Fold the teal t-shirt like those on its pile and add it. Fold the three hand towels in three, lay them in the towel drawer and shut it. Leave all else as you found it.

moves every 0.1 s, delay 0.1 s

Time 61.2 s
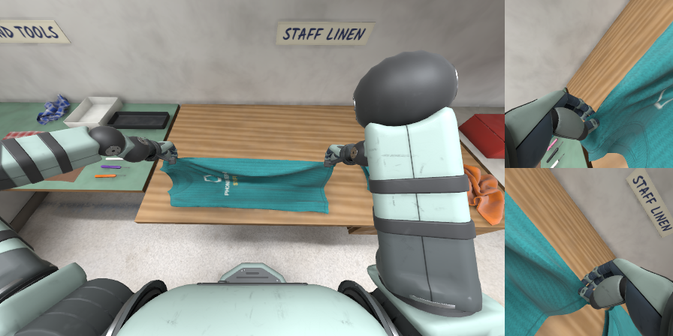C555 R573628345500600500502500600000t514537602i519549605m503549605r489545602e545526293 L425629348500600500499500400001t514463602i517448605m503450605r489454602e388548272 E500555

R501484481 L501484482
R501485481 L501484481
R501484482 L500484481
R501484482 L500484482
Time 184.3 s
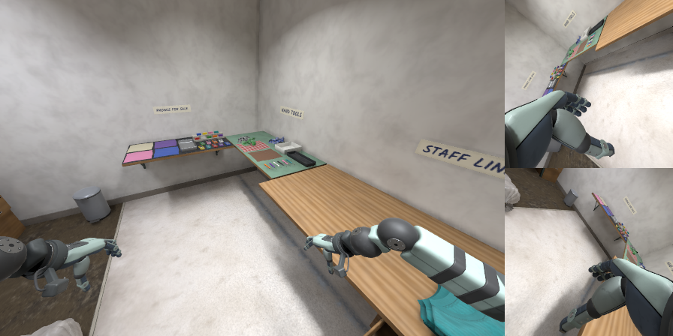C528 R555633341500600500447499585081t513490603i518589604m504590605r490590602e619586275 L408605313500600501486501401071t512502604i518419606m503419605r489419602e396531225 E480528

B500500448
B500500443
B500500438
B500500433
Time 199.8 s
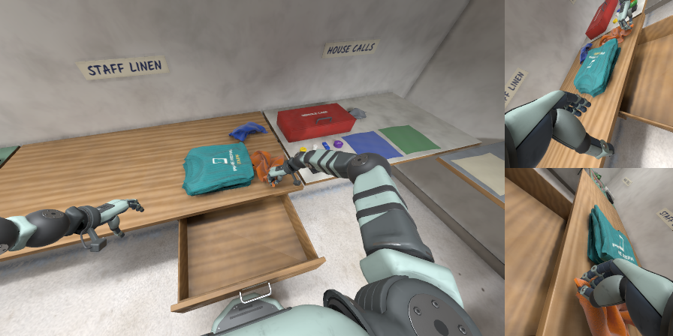C548 R528667377499600500404499527000t516539602i522549605m503548605r490544602e573579318 L408626306500600500478500403071t512502604i518419606m503419605r489419602e384538226 E485548

R507476500501504503500e515489494
R507476500501504503500
R506476500501504503500
R506476501501504502500
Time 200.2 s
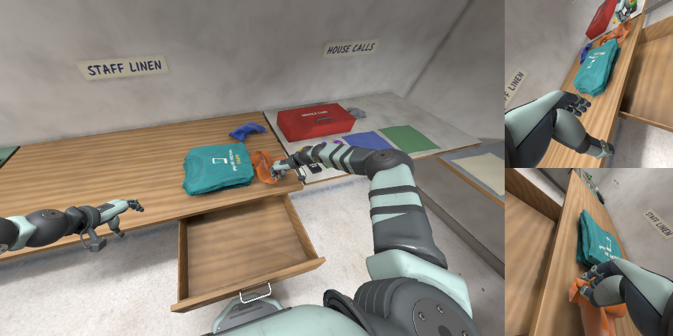C548 R531657378495600502406494533000t516539602i522549605m503548605r490544602e580574315 L408625306500600500478500403071t512502604i518419606m503419605r489419602e384538226 E485548

R506476501501503502500
R506476500501503503500
R506476499501504503500
R506476500501504503500
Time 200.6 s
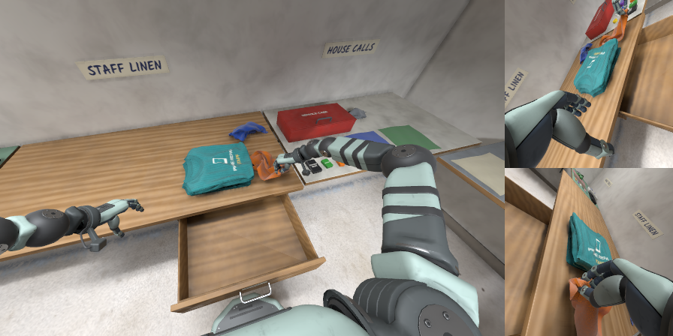C548 R533647378491600504408490538000t516539602i522548605m503548605r490544602e586568313 L408625306500600500478500403071t512502604i518419606m503419605r489419602e384538226 E485548

R506476501501504503500
R506476500501504503500
R506476500501504503500
R507476500501503503500
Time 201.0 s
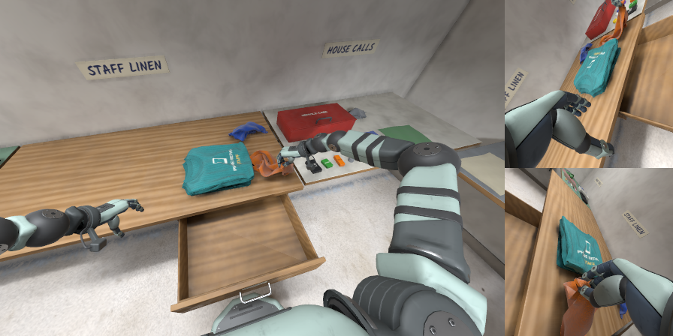C548 R535637379487599506411486543000t516539602i522548605m503548605r490544602e591564309 L408625306500600500478500403071t512502604i518419606m503419605r489419602e384538226 E485548

R506478500502503502500
R504486500501502501500
R501495499
hold
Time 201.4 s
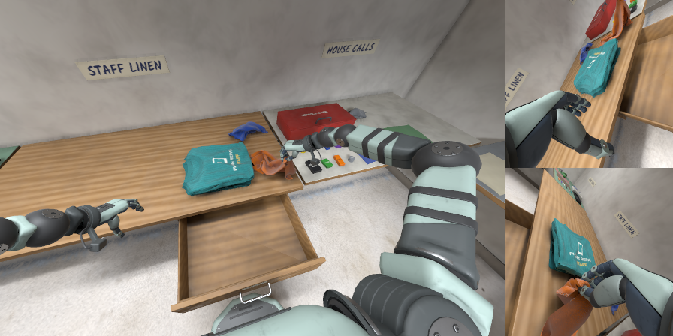C548 R537630380485599508413483546000t516539602i522548605m503548605r490544602e594560306 L408625307500600500478500403071t512502604i518419606m503419605r489419602e384538226 E485548

hold
hold
hold
hold
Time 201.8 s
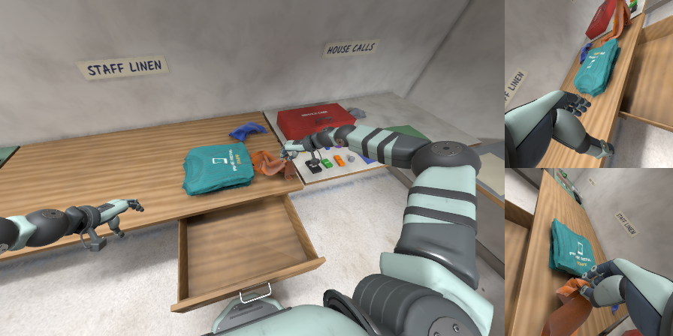C548 R537630380485599508413483546000t516539602i522548605m503548605r490544602e594560306 L408625306500600500478500403071t512502604i518419606m503419605r489419602e384538226 E485548

hold
hold
R500488500502502502500
R499477502503503504500
R500473502503502505500
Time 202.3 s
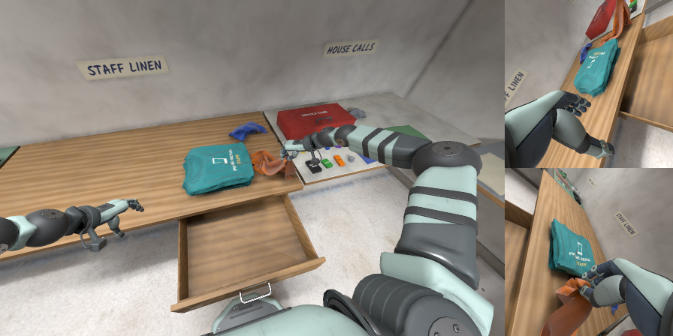C548 R537628380484598509414482547000t516539602i522548605m503548605r490544602e595560305 L408625306500600500478500403071t512502604i518419606m503419605r489419602e384538226 E485548

R500473501503502504500
R500474502503503504500
R499474502503503504500
R499474502503502504500
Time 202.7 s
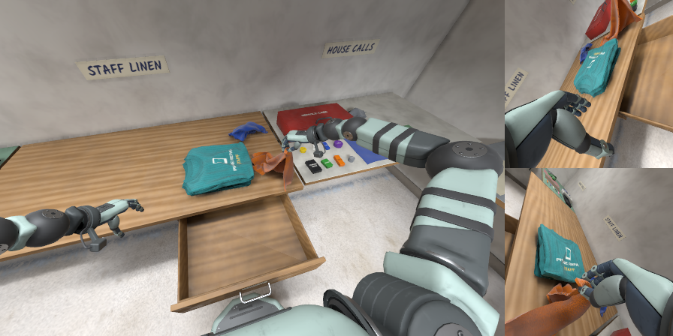C548 R537617382478597514417474549000t515539602i522548605m503548605r490544602e598557302 L408625306500600500478500403071t512502604i518419606m503419605r489419602e384538226 E485548

R499473502503502505500e504498496
R500473502503503505500e505501496
R500474502502503504500
R500474502503502504500
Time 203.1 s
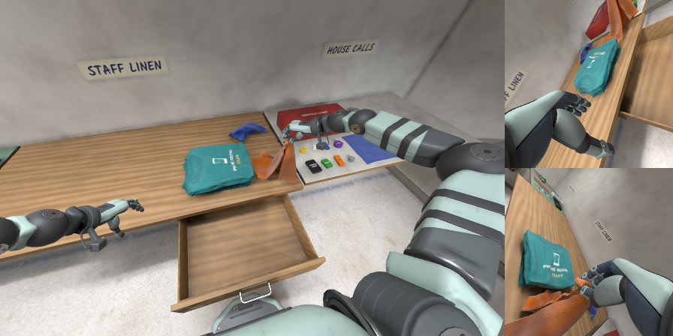C548 R536606383472594519421466551000t515539602i522548605m503548605r490544602e601556300 L408626306500600500478500403071t512502604i518419606m503419605r489419602e384538226 E485548

R499474502503502504500
R499474502503503505500
R499473502503503505500
R499473502503503504500
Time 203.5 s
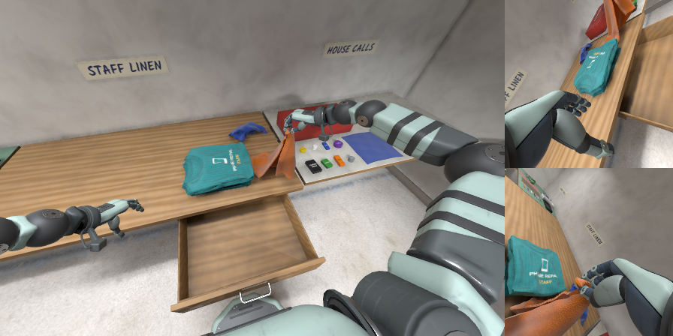C548 R536595385467591524425459552000t515539602i522548605m503548605r490544602e602555298 L408626307500600500478500403071t512502604i518419606m503419605r489419602e384538226 E485548

R500474501503503504500
R500474501503502505500
R499473501503502505500
R498472499503502504500
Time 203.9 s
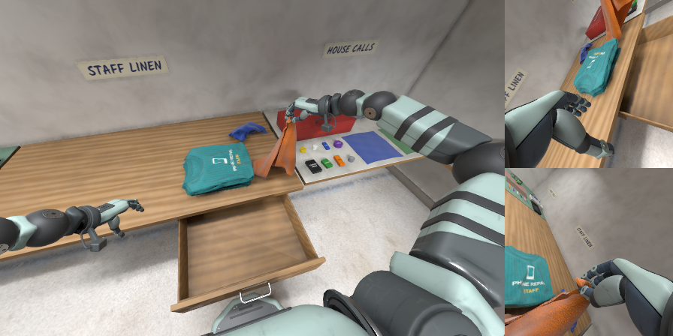C548 R535584386462588529430452553000t515539602i522548605m503548605r490544602e603553296 L408626307500600500478500403071t512502604i518419606m503419605r489419602e384538226 E485548

R497472497503501504500
R496472496504500504500
R496471495504500504500
R496471495503500504500
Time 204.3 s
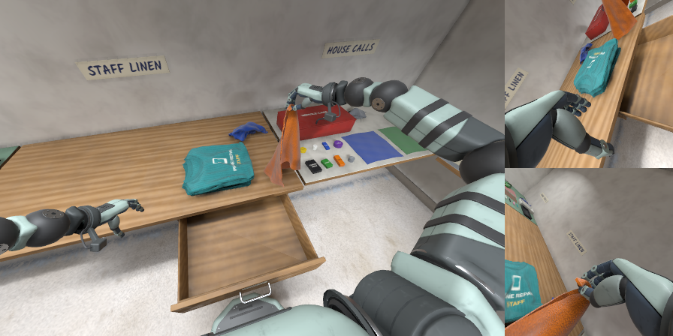C548 R534571386457583534434445551000t515539602i522548605m503548605r490544602e604551294 L408626307500600500478500403071t512502604i518419606m503419605r489419602e384538226 E485548

R496472495503500504500
R496471495503500504500
R496471495503500504500
R496471495504500504500
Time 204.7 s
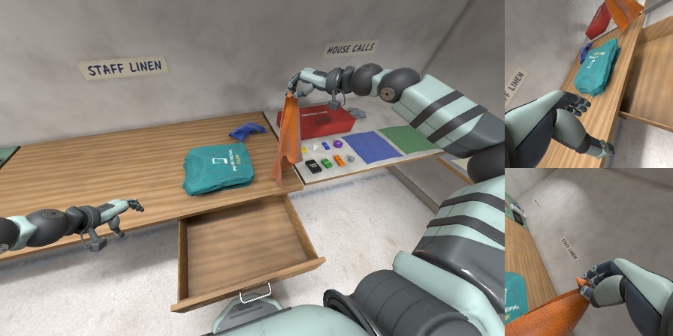C548 R532560384452580537437440549000t515539602i522548605m503548605r490544602e604549293 L408626307500600500478500403071t512502604i518419606m503419605r489419602e384538226 E485548

R496471495504500504500
R497471495503500504500
R497472496503500504500e496497503
R496472495503500504500
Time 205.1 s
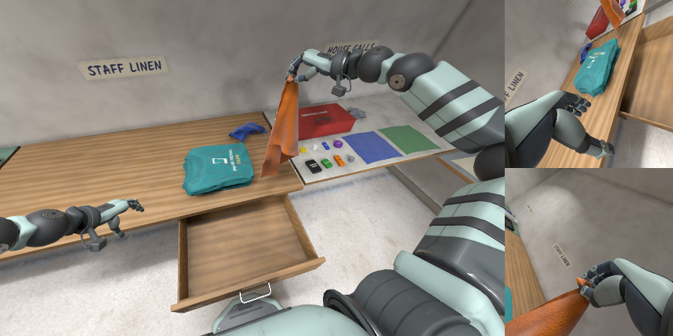C548 R530546383447574541442433546000t515539602i522548605m503548605r490544602e603546293 L408626307500600500478500403071t512502604i518419606m503419605r489419602e384538226 E485548

R496474495503500503500
R498483497502500502500
hold
R500499498
